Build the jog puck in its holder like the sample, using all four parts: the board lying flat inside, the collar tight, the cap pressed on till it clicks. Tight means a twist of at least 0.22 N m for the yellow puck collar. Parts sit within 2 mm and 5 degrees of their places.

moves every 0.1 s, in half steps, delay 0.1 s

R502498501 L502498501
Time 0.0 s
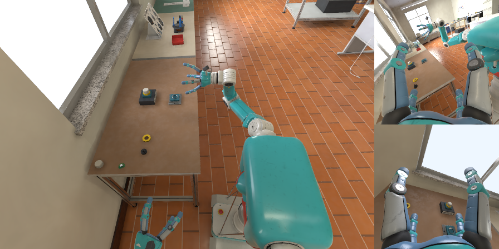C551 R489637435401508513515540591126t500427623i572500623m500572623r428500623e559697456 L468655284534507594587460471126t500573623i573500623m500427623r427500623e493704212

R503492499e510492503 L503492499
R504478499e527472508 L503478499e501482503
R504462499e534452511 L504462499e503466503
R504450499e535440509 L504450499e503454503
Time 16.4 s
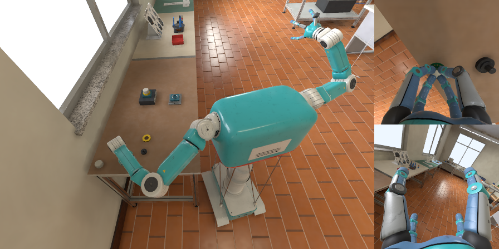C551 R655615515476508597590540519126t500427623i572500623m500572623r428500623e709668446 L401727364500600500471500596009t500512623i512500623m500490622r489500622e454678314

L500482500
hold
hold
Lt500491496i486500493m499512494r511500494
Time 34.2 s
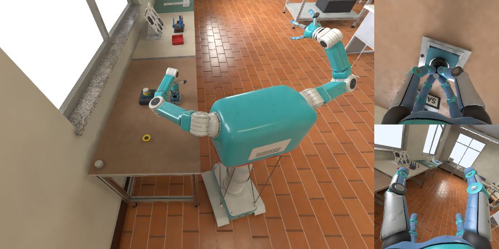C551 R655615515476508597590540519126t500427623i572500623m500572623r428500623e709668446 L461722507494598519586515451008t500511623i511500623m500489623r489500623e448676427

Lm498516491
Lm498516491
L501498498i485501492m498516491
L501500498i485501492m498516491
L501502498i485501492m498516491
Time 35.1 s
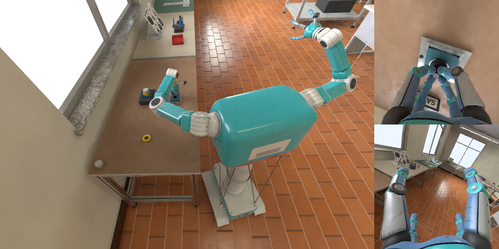C551 R655615515476508597590540519126t500427623i572500623m500572623r428500623e709668446 L461724507494598519586515451008t500511623i511500623m500489623r489500623e448676427

L501504498i485501492m498516491r517501490
L501502498i485501492m498516491r517501490
L501502498i485501492m498516491r517501490
Li485501492m498516491r517501490
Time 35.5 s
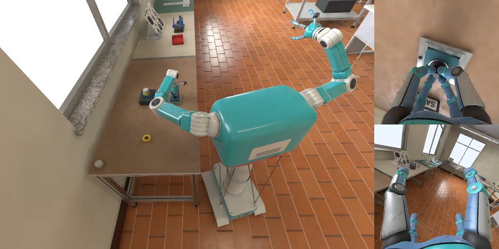C551 R655615515476508597590540519126t500427623i572500623m500572623r428500623e709668446 L461725507494598519586515451008t500511623i511500623m500489623r489500623e448677426

Li485501492m498516491r517501490
Li485501492m498516491r517501490
Li485501492m498516491r517501490
Lt500492496i489500495m498512494r513500493
Lt500498499i497500499m500503499r504500499
L500496500499498497500t500501500i501500500m500499500r499500500
Lt500502500i502500500m500498500r498500500
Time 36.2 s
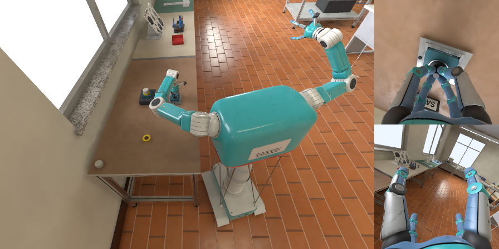C551 R655615515476508597590540519126t500427623i572500623m500572623r428500623e709668446 L461725507494598519586515451009t500511623i512500623m500488623r489500623e448677426

L501498498500500500500t500503499i503500499m500497499r497500499
Lt500504499i504500499m500495499r495500499
L501490498t500513500i513500500m500487500r487500500
L500472500t500520500i520500500m500480500r480500500
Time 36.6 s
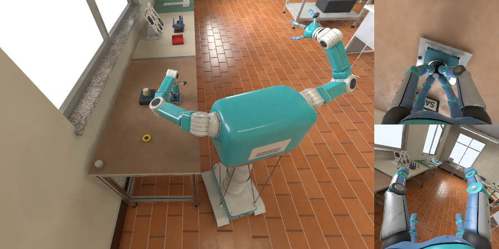C551 R655615515476508597590540519126t500427623i572500623m500572623r428500623e709668446 L461725507494598518586514451016t500515622i515500623m500485623r486500623e448677427

L499448497502496501500t500525500i525500500m500475500r475500500e494484498
L493424483506484500500t500518500i519500500m500481500e480478483
L483414461513466498500i512500500r488500500e462476461
L469436432521440492500e445494427
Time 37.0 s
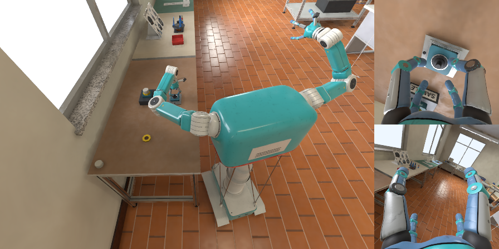C551 R655615515476508597590540519126t500427623i572500623m500572623r428500623e709668446 L460715506493598520588515456063t500540623i537500623m500462623r463500623e446673425

L457468409527416487500e441512400
L453494400522408484500
L452506399517404478500
L453512402511404476500
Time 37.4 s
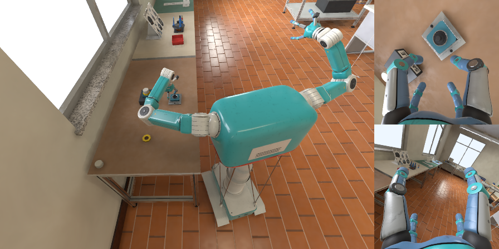C551 R655615515476508597590540519126t500427623i572500623m500572623r428500623e709668446 L452707488486594531599510513071t500543623i542500623m500458623r458500623e434674406

L452514399510404476500
L450516397511404476500e481500400
L450516397513402477500e488496398
L452516399513402479500e493490400
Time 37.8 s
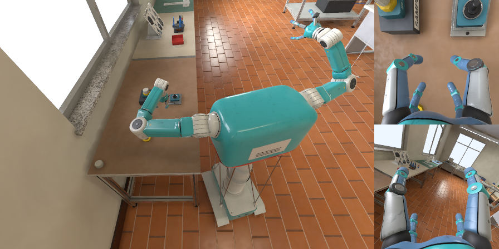C551 R655615515476508597590540519126t500427623i572500623m500572623r428500623e709668446 L441710466482594528565491575071t500543623i542500623m500458623r458500623e428674384

L452514399512402481500e499486401
L452516399512404481500e507492404
L450518399514404481500e516504402
L450522399510402480500e522522415
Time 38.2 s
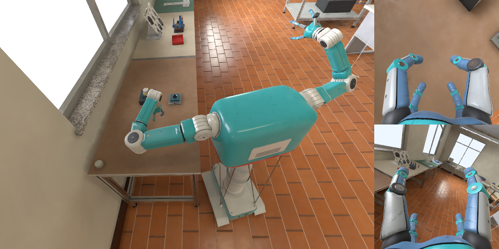C551 R655615515476508597590540519126t500427623i572500623m500572623r428500623e709668446 L430714444478595522497477597071t500543623i542500623m500458623r458500623e428672362

L451526401503404476500
L456532413494414467500
L460534425487428462500
L470528447485446468500
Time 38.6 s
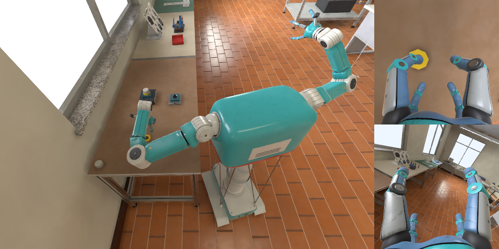C551 R655615515476508597590540519126t500427623i572500623m500572623r428500623e709668446 L420720423485598511431482570071t500543623i542500623m500458623r458500623e433678346

L483518467488466479500
L495508484493484489500
hold
L500498500
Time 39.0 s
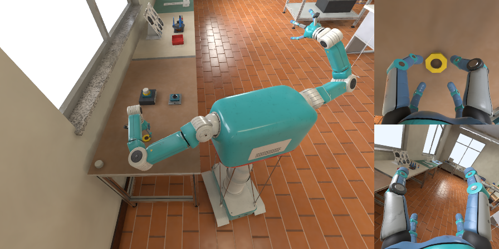C551 R655615515476508597590540519126t500427623i572500623m500572623r428500623e709668446 L416725415501600500412501548071t500543623i542500623m500458623r458500623e434679346

hold
L500502500
L500516500501500503500
L500530500
L501534498
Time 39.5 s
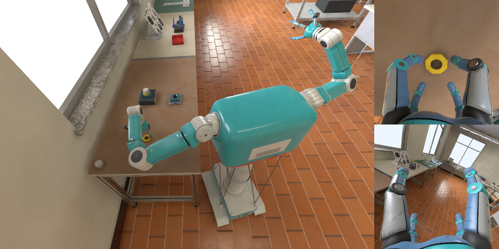C551 R655615515476508597590540519126t500427623i572500623m500572623r428500623e709668446 L416727415500600500412500548071t500543623i542500623m500458623r458500623e434680345

L500532500
L500530500499500502500
L500524500
L501512498
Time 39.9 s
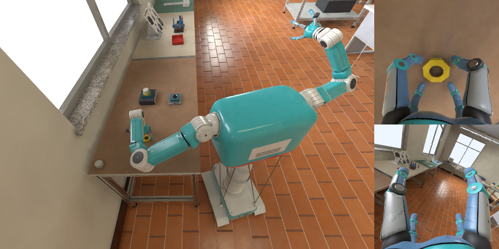C551 R655615515476508597590540519126t500427623i572500623m500572623r428500623e709668446 L416734415500600500412500548071t500543623i542500623m500458623r458500623e435683345

hold
hold
L502498501t500495500i495500500m500505500r505500500
L503498499501498498500
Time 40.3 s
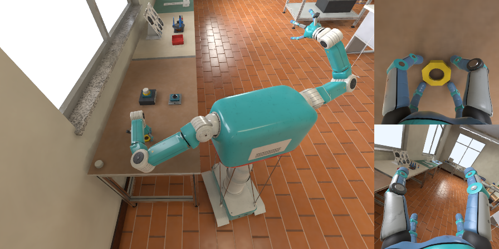C551 R655615515476508597590540519126t500427623i572500623m500572623r428500623e709668446 L416736415499600500412499548071t500543623i542500623m500458623r458500623e435684345

L503498499501500498500t500495500i495500500m500505500r505500500
Lt500495500i495500500m500505500r505500500
Lt500495500i495500500m500505500r505500500
Lt500496500i495500500m500505500r505500500
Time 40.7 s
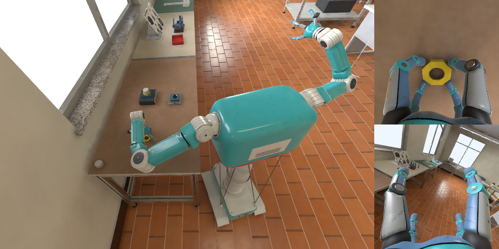C551 R655615515476508597590540519126t500427623i572500623m500572623r428500623e709668446 L416736415500600500412500548059t500536623i537500623m500464623r463500623e435684345

Lt500496500i495500500m500505500r505500500
Lt500496500i495500500m500505500r505500500
Lt500501500i498500500m500500501r505500500
Lt500497500i495500499m500505499r505500499
L500488500t500491498i487500496m500513496r513500496
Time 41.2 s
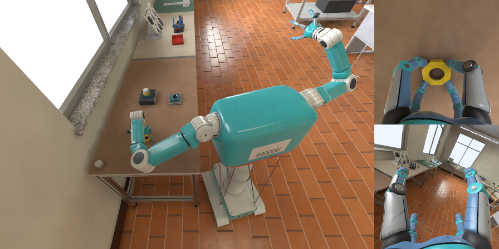C551 R655615515476508597590540519126t500427623i572500623m500572623r428500623e709668446 L416736415500600500412500548053t500534623i533500623m500467624r468500624e435684345

L500474500t500485495i479500492m500521492r520500492
L501460498t500484494i477500491m500522491r522500491
L501454498i478500492m500521492
L500458500r521500492
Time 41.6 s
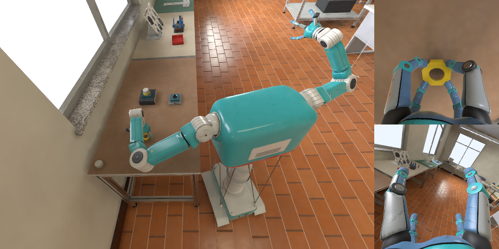C551 R655615515476508597590540519126t500427623i572500623m500572623r428500623e709668446 L416730415500600500412500548049t500531623i531500623m500469623r469500623e435682345

L500470500t500486495
L501484498
hold
hold
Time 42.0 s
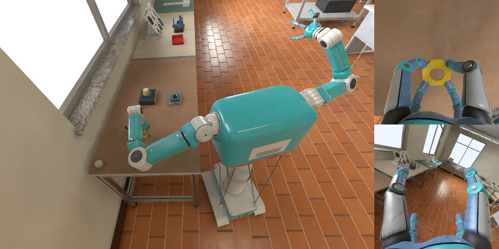C551 R655615515476508597590540519126t500427623i572500623m500572623r428500623e709668446 L416725415500600500412500548049t500531623i531500623m500469623r469500623e434679345

L500498500
L501496503
L507490513506494506500
L515484528512484514500
L528474551519472520500e500518515
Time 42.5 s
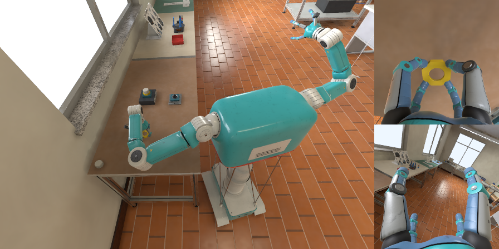C551 R655615515476508597590540519126t500427623i572500623m500572623r428500623e709668446 L417724416498600502411497546049t500531623i531500623m500469623r469500623e434679345

L538468573524464524500e496522534
L546466589528456517500
L550466601529450507500
L551470606526450496500e485508596
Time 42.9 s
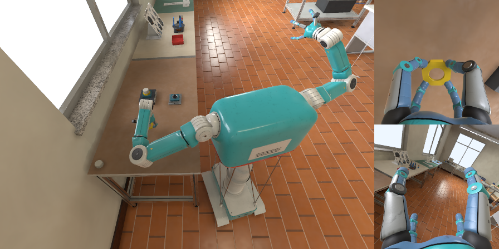C551 R655615515476508597590540519126t500427623i572500623m500572623r428500623e709668446 L424718431481597516404478519049t500531623i531500623m500469623r469500623e433683353

L551474606523450488500e488500601
L552478604520450483500e495498605
L552482604520450481500e507508607
L551486606519450479500e514508605
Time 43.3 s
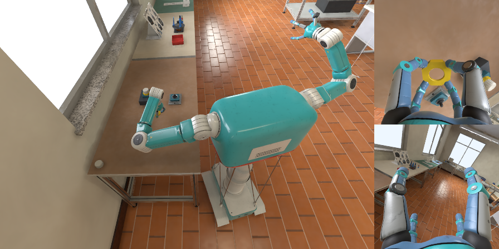C551 R655615515476508597590540519126t500427623i572500623m500572623r428500623e709668446 L435713455479595524404484479049t500531623i531500623m500469623r469500623e430684375

L552488608519450479500e526516606
L552490608517448478500e539524610
L553494606513448477500
L551500606503450476500
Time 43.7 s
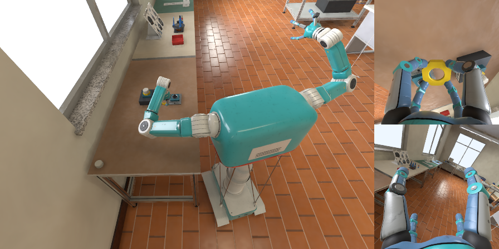C551 R655615515476508597590540519126t500427623i572500623m500572623r428500623e709668446 L447711479484594529418504443049t500531623i531500623m500469623r469500623e436688399

L548504601489452474500
L541508586476458476500
L531512564469468480500
L522510544469478484500
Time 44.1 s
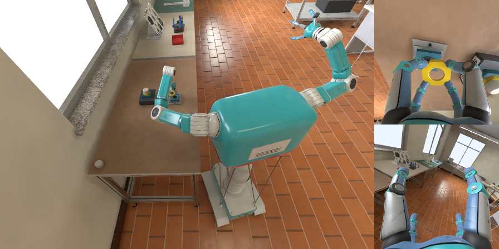C551 R655615515476508597590540519126t500427623i572500623m500572623r428500623e709668446 L457712500492598517445510417049t500531623i531500623m500469623r469500623e450686424

L514506529478486489500m501521492
L506502514489492495500m501521492
L501500503496496499500m501521492
Lt500485495m501521493
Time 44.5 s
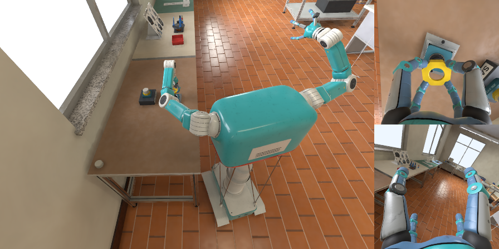C551 R655615515476508597590540519126t500427623i572500623m500572623r428500623e709668446 L461714508500600500456500410049t500531623i531500623m500469623r469500623e461678437

Lm501521493
L500498500m502521493
L500508500m502521492r520500493
L501520498m502521492
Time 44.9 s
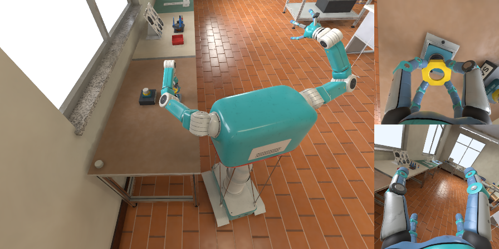C551 R655615515476508597590540519126t500427623i572500623m500572623r428500623e709668446 L461715508500600499457499410049t500531623i531500623m500469623r469500623e461678438

L499528497501500503500m502521492
L498530499m502521492
L501528498m502521492
L501522498m502521492
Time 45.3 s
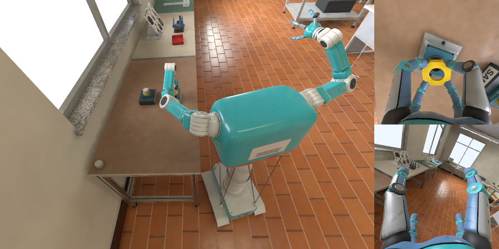C551 R655615515476508597590540519126t500427623i572500623m500572623r428500623e709668446 L461721508499600500457499410049t500531623i531500623m500469623r469500623e461681437

L501520498m502521492
L501520498m502521492
L500512500m502521492
Lm502521492
